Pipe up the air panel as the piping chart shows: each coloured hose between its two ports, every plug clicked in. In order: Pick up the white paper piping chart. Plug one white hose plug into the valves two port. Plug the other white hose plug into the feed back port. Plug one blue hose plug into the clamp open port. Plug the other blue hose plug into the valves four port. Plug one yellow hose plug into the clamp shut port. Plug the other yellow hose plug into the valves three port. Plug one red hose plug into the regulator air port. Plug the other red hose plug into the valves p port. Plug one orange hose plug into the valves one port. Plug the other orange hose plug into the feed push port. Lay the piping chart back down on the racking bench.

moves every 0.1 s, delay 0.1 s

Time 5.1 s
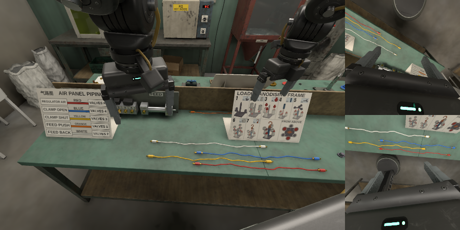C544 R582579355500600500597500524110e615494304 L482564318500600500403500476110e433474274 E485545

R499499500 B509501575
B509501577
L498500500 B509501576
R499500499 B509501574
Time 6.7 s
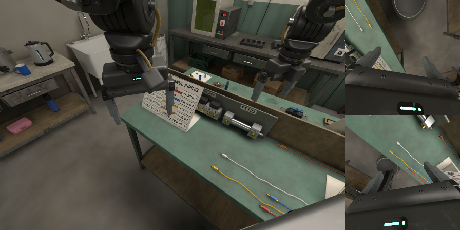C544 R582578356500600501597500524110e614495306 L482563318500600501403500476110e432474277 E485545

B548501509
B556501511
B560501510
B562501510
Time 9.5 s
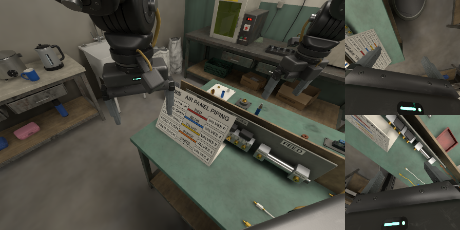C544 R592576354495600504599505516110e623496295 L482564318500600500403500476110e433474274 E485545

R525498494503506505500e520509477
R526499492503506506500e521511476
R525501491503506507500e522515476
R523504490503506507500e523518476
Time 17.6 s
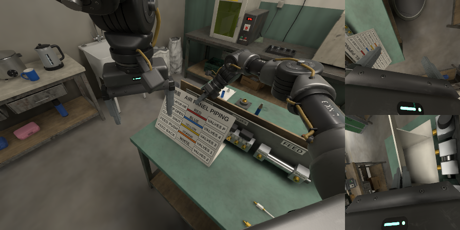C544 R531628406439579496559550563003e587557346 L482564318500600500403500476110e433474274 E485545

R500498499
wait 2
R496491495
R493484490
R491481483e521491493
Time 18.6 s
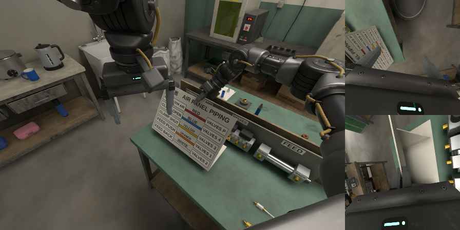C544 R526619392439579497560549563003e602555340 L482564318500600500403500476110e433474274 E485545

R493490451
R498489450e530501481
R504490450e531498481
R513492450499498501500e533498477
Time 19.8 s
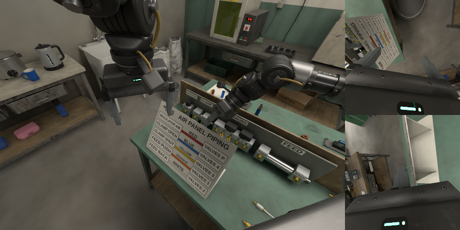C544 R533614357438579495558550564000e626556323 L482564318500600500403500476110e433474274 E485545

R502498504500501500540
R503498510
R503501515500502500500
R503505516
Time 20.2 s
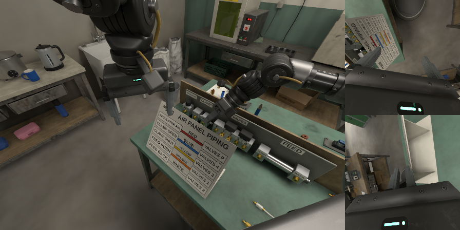C544 R534614361438579496559550564031e625556324 L482564318500600500403500476110e433474275 E485545

R498507514
R491508510500501500500
R487510507
R486512506
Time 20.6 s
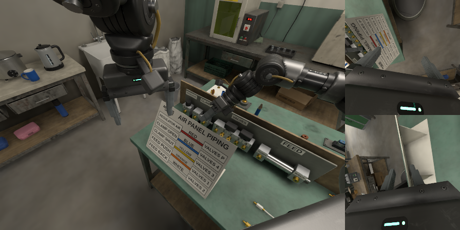C544 R531617365438578496560550563040e621558328 L482564318500600500403500476110e433474274 E485545

R485515504
R484518502
R484520500
R484519499
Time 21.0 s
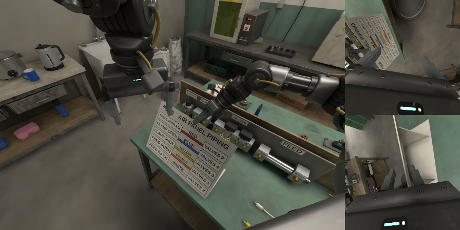C544 R525625366438579496560550563040e617562331 L482564318500600500403500476110e433474274 E485545

R486517499
R488514499
R493508499
R497503499
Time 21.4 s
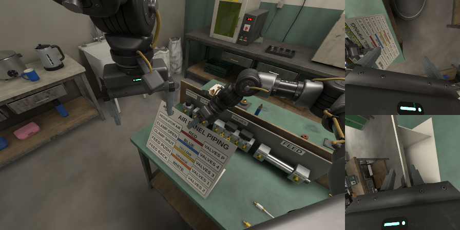C544 R520630366438579496560550563040e613565333 L482564318500600500403500476110e433474274 E485545

hold
R501500499500500500460
hold
R500500500
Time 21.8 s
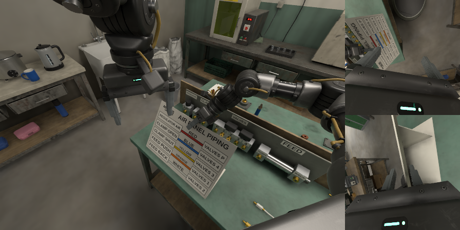C544 R520631366438579496560550563022e613565333 L482564318500600500403500476110e433474274 E485545

hold
hold
hold
hold
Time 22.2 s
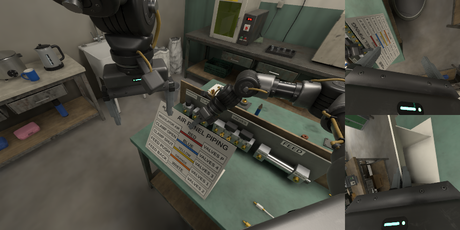C544 R520631366439579496560550563003e613565333 L482564318500600500403500476110e433474274 E485545

hold
R499489498
R498480497
R501475494e506484498
R506475490500499501500e511485494
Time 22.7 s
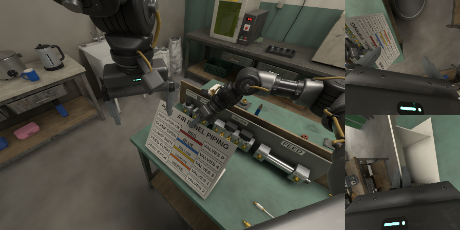C544 R520626365439579496560550563003e614562333 L482564318500600500403500476110e433474274 E485545

R514478485
R521484481500499501500
R530489476500498501500
R537492472
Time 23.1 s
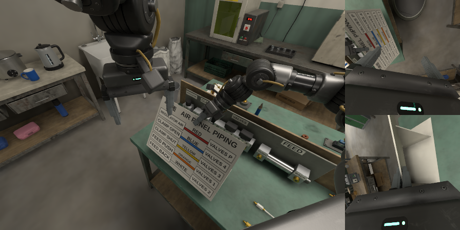C544 R526618359438579496559550564003e623558326 L482564318500600500403500476110e433474274 E485545

R540493470499498500500
R541493469499497500500
R541492469500497500500
R542493468500498500500
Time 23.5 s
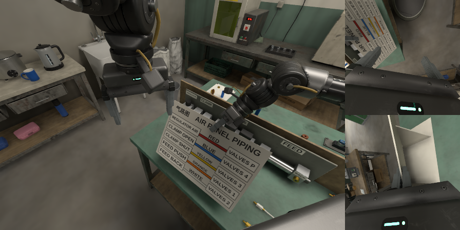C544 R543615346439579493557550566003e637556311 L482564318500600500403500476110e433474274 E485545

R541493468500498501500
R541493468499497501500
R538493471
R534494475500498500500
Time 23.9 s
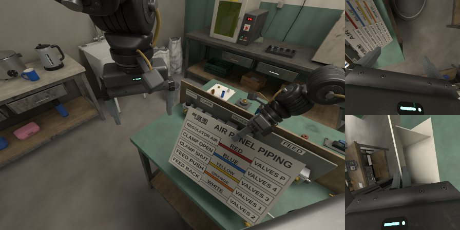C544 R560612333439578491554550568003e647554292 L482564318500600500403500476110e433474274 E485545

R526495480
R517497486
R508498493
hold
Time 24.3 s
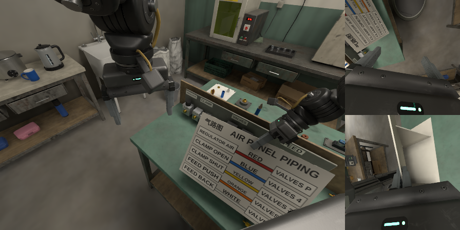C544 R569611326439579491554549568003e651554282 L482564318500600500403500476110e433474274 E485545

hold
hold
R500499500499499501500
hold
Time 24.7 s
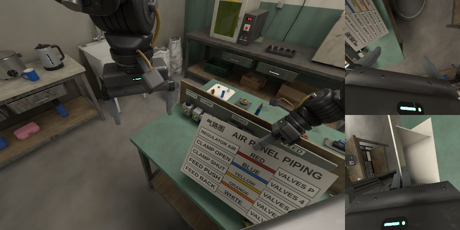C544 R570611325439579491553550568003e651554282 L482564318500600500403500476110e433474274 E485545

hold
hold
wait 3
R500500500
hold
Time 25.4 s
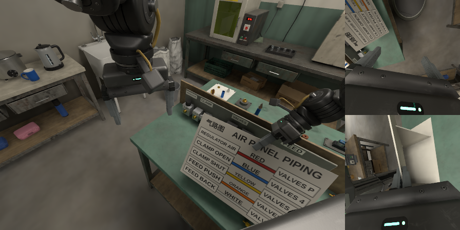C544 R570611325439578490553550569003e651554282 L482564318500600500403500476110e433474274 E485545

hold
hold
R499499499 B500500499
B500500495
B500500488
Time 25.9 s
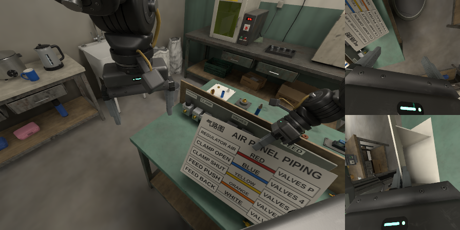C544 R570611325439578490553550569003e651554282 L482564318500600500403500476110e433474274 E485545

B500500482
B500500476
R501499499 B500500470
R501499499 B500500465
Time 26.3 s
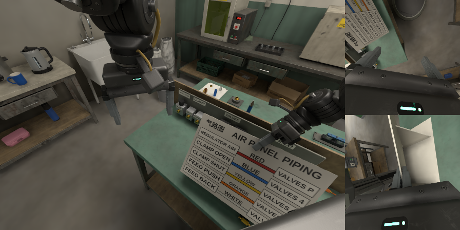C544 R570611325439578490553550569003e651554282 L482564318500600500403500476110e433474274 E485545

R501499499500501500500 B500500460
L500500499 B500500454
B500500449
L501500499 B500500444
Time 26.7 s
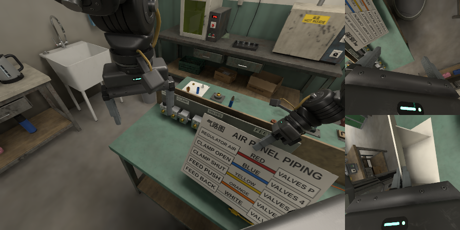C544 R570611325439579491554550568003e651554282 L482564318500600500403500476110e433474274 E485545

B500500440
B500500437
B500500433
B500500428
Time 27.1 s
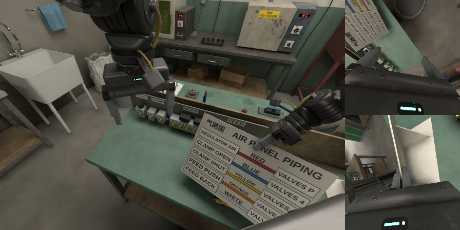C544 R570611325439579491553550568003e651554282 L483564318500600500403500476110e433474274 E485545

B500500426
B500500423
R501499499 B500500421
L500499500 B500500419
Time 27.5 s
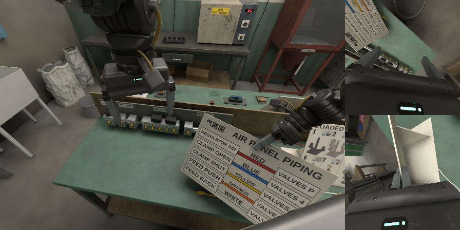C544 R570611325439579491553550568003e651554281 L483564318500600500403500476110e433474274 E485545

B500500418
B500500417
B500500415
L500500499 B500500416
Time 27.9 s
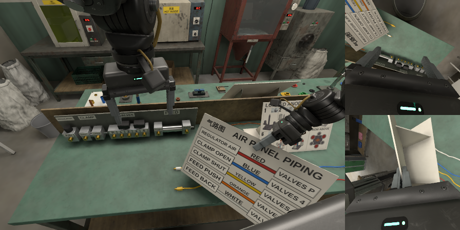C544 R570611325439579491553550568003e651553281 L483564318500600500403500476110e433474274 E485545

B500500416
B500500418
B500500418
B500500420
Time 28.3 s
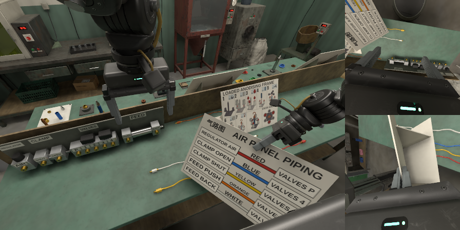C544 R570611325439579491553550568003e651553281 L483564318500600500403500476110e433474274 E485545

B500500422
B500500424
B500500428
B500500430
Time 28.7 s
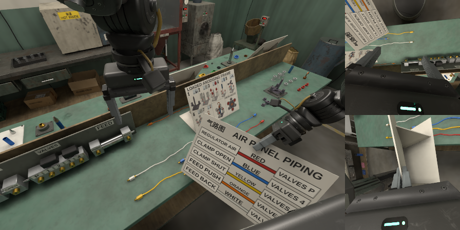C544 R570611325439579491553550568003e651553281 L483564318500600500403500476110e433474274 E485545

B500500434
B500500437
B500500443
L499500499 B500500448
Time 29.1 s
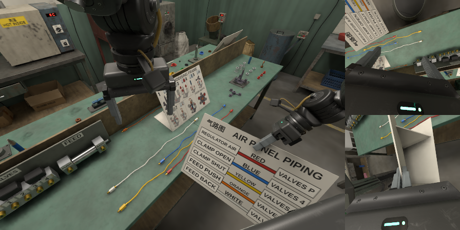C544 R570611325439579491553550568003e651553281 L483564318500600500403500476110e433474274 E485545

L498500499 B500500452
R498499500 B500500457
B500500463
B500500468
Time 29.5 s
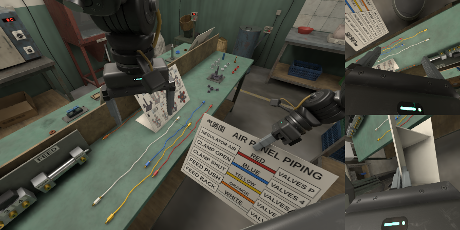C544 R570611325439579491554550568003e651554282 L483564318500600500403500476110e433474274 E485545

B500500474
B500500481
B500500486
R498498500 L498500500 B500500492
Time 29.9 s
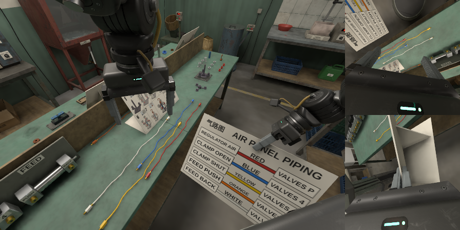C544 R570611325439579491553550568003e650554282 L482564318500600500403500476110e433474274 E485545

hold
hold
hold
hold
